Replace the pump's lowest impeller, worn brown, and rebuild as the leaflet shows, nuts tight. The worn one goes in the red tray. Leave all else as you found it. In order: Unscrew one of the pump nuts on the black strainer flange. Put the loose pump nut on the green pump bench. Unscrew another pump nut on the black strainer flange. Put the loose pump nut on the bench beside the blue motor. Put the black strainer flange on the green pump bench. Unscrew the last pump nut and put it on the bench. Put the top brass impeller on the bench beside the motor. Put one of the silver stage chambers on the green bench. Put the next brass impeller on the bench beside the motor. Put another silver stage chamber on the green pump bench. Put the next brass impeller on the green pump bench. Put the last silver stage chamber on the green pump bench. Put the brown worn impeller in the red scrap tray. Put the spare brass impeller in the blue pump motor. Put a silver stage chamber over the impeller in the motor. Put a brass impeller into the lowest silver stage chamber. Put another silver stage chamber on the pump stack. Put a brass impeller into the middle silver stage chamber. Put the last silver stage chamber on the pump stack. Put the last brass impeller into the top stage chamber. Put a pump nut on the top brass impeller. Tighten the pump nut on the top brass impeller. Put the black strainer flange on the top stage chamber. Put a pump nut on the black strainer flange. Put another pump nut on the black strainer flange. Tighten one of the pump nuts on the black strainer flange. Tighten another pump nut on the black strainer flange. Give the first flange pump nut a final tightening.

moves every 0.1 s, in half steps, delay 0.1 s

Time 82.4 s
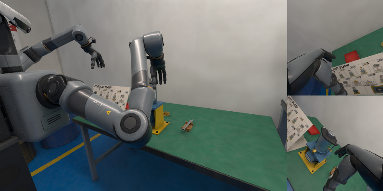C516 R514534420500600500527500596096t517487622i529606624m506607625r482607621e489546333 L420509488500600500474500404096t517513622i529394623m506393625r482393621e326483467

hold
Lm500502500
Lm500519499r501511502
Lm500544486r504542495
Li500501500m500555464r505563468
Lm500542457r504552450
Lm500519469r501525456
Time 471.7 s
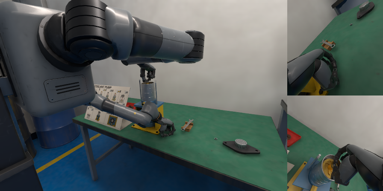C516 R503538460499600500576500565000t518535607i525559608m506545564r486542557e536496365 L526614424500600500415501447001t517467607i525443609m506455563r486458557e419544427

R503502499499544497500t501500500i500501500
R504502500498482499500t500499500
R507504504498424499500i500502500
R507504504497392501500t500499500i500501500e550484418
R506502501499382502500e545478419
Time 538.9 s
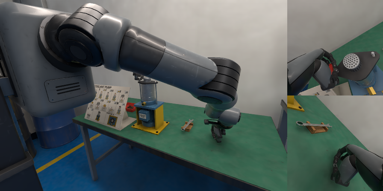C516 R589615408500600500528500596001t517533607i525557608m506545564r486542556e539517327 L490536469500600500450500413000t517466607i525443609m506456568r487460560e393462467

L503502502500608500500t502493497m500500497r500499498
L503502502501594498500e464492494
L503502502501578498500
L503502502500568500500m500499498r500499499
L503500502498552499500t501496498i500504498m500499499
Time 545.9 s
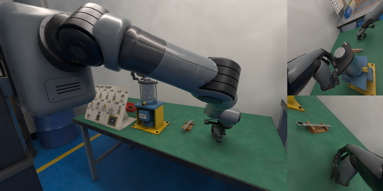C516 R589615408500600500528500596001t517533607i525557608m506545564r486542556e539517327 L490536469500600500403500474003t517468607i525441609m506456565r487459558e380462466

L498502499500404500500m500500506r500500505
L499500497500392500500m500500506r500501506
L500500496500386500500m500500506r500500506e583498499
L499500497500384500500m500500504r500500504
L499500497499384502500m500500503e604500484
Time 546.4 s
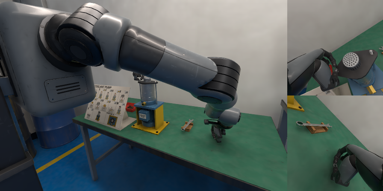C516 R589615408500600500528500596001t517533607i525557608m506545564r486542556e539517327 L490536469501600499465500406004t517469607i525439609m506457572r487460565e391465468

L499502494499384502500t501495500i500505500m500499502
L500500493501384503500e600504470
L501502494500410504500i500505500e578490468
L502500497498456503500t500501500i500501500
Rt502506499i499493496r500501500 Lt501498498i500504497m500500499r500500499
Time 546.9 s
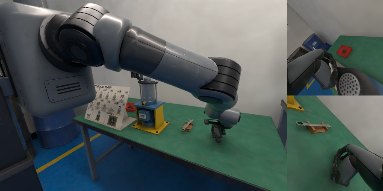C516 R589615408500600500528500596001t517533607i525557608m506545564r486542556e539517327 L490536468501600500555500416000t517465608i525442610m506456575r487460566e415465462

L499502497499500502500t501495497i500506495m500500497r500500497
Lt501494497i499507495
L501500498500526500500t501493497i500508496m500500497r500500497
L502500501500572500500m500500497r500500497e450484516
L501500503500604500500m500500497
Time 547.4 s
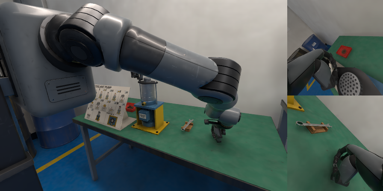C516 R589615408500600500528500596001t517533607i525557608m506545564r486543556e539517327 L490537468500600500544500410000t517465607i525442609m506456571r487460563e415465462

L501500503500614500500m500500497r500500497e406486522
L502500504500616500500
L502500504500616500500m500500497r500499497e398500513
L503500502500614500500
L503500502501612498500e426500499
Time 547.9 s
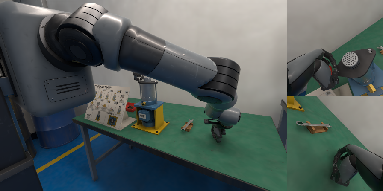C516 R589615408500600500528500596001t517533607i525557608m506545564r486543556e539517327 L490537469500600499442499418000t517466607i525443609m506456567r487459559e391462467

L503500502501602498500m500500497r500499498e453484492
L503500502501582498500
L504500500500568500500
L503500502500562500500i500507496m500499499r500499500
L503500502501544498500t501497499i500503499e508492498
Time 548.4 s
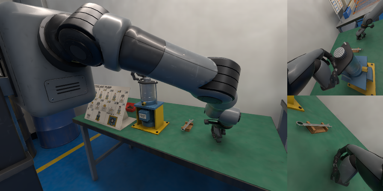C516 R589615408500600500528500596001t517533607i525557608m506545564r486543556e539517327 L491537469500600500401500487000t517466607i525443609m506456564r486458556e381459466

Lt500501500i500499500m500500501r500500501
L502500501499486502500r500501500
L500500500499456502500t499502500i500497500e490518505
L500500500500440500500t500502500i501496500m500501502r500501501e483544513
L499502502501432498500m500501503r500501503e492550514
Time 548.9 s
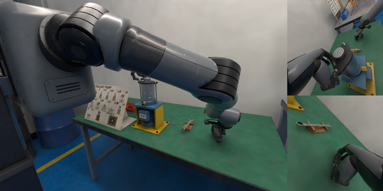C516 R589615408500600500528500596001t517533607i525557608m506545564r486543556e539517327 L491537469499600500402499480003t517467607i525441609m506456564r487458557e381460466

L496502502500414500500m500500506r500501505
L498500499498396499500m500500506r500501505
L500500496500388500500m500500506r500501506
L500502496500386500500m500500504r500500505e593506498
L499500494500384500500m500500503e603496488
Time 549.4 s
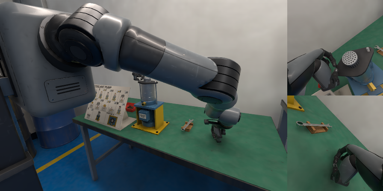C516 R589615408500600500528500596001t517533607i525557608m506545564r486543556e539517327 L490537469501600499455499411005t517469607i525438609m506456572r487460564e388468468

L498500496501384503500t501497501i500503500r500500502e607492479
L500500496500384504500t500495501i499505500
L501500494498392503500t500496500i499505500e594492466
L501502494499434502500t500501500i499505500
Lt501500499i500502499
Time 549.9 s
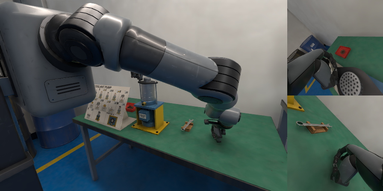C516 R589615408500600500528500596001t518533607i525557608m506545564r486543556e539517327 L490536468501600500553499415000t517465608i525442610m506456574r487460567e414467463

Lt501497498i500505497m500500498r500500498
L499502497498512503500t501493497i500507495m500500497r500500497e498490499
L500500500499550502500t501493497
L501500503500592500500t501492497i500508495m500500497r500500497
L501502503500610500500m500500497r500500497
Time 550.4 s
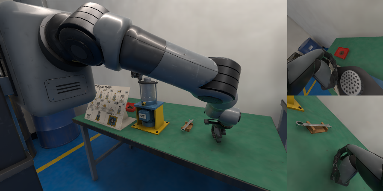C516 R590615408500600500528500596001t518533607i525557608m506545564r486543556e539516327 L490537468501600500533500406000t517465607i525442609m506456572r487460564e413465463

L501502503502614501500m500500497r500500497
L502502504502614501500m500500497r500500497
L502502504500614500500e401502508
L502502504500612500500m500500497r500499497
L503502502500608500500
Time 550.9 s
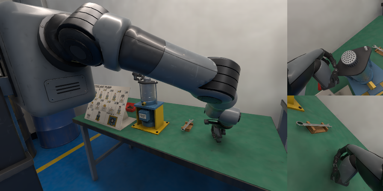C516 R589615408500600500528500596001t518533607i525557608m506545564r486543556e539517327 L490537469500600500433500426000t517465608i525442609m506456567r487460560e388465468

L503502502500594500500m500500497r500499498e464488494
L503500502501580498500
L503502502500570500500m500499498r500499499
L503500502498552499500t501496498i500504498m500499500
L503500502498524499500t499500500i500499500m500500501r500500501
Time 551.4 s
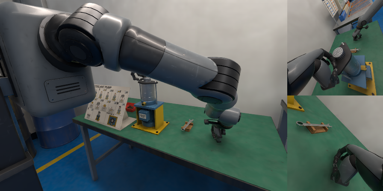C516 R589615408500600500528500596001t518533607i525557608m506545564r486543556e539517327 L490537469500600500400500495000t517465608i525442609m506456564r487458557e380462466

L503502502500490500500t500501500r500501501
L502502501500456500500t500502500i500498500
L500500500500438500500t500503500i500497500
L498500499500426500500
L498502499500410500500t500501500i500498500m500501504r500501503
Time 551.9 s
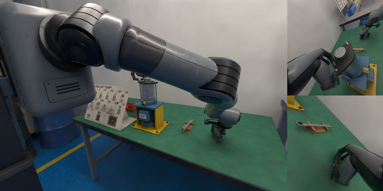C516 R589615408500600500528500596001t518533607i525557608m506545564r486543556e539517327 L490537469500600500406500467003t517468608i525440609m506456565r487459558e380463466

L498500499498396499500m500500506r500501506
L499500497498388499500m500500506
L499500497500384500500m500500506r500500505e595500495
L499500497501384503500m500500504r500500503
L500500496501384503500t501496500i500504500m500500503r500500503e606504480
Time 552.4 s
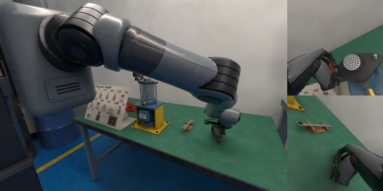C516 R589615408500600500528500596001t518533607i525557608m506545564r486543556e539517327 L490537469501600499478499403004t517468608i525439609m506457573r487460565e394465467

L501500494499384502500t501495500i500505500
L501500494499394502500i499505500e591494467
L500502496500436504500t500501500i499506500
Lt501499498i500503498r500500499
Lt501497497i500505496m500500498r500500497
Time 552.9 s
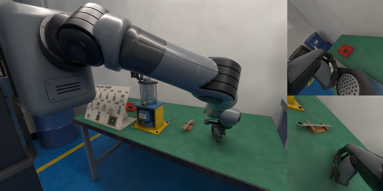C516 R589615408500600500528500596001t518533607i525557608m506545564r486543556e539517327 L490537468500600501557500418000t517466608i525443611m506457575r487460567e416465462

Lt501495498m500500497
L502500497498512499500t500493498i499507496r500500497
L500500500500552500500m500500497r500500497e462486512
L501500503500594500500t500493497i499509495m500500497r500500497
L501502503500612500500m500500497r500500497e411482523
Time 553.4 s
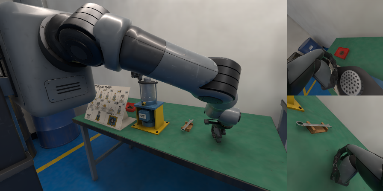C516 R589615408500600500528500596001t518533607i525557608m506545564r486543556e539517327 L490537468500600500533500406000t517465608i525442610m506456571r487460562e414464462

L501502503500616500500i499509495m500500497r500500497
L502502504502618501500t502492496m500500497
L502502504502616501500m500500497r500499498e403502509
L503502502500614500500
L503502502500608500500m500500497r500499498e439492496
